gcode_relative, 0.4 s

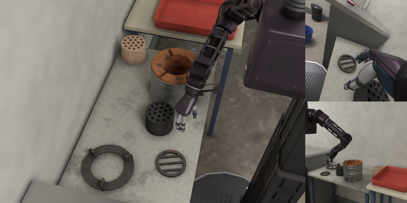R 265 -46 148, -15 9 -98, 42 91 2, 70, tips 13 -2 105, 20 80 105, 5 80 105, -9 34 55, -18 33 50. Base. Camera 180 801 1243, 17 -63 -76, -96 -28 2

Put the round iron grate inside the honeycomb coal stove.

G91 G1 X11.3 Y40.0 Z-23.1 A-0.8 B-2.3 C16.3 S69.7
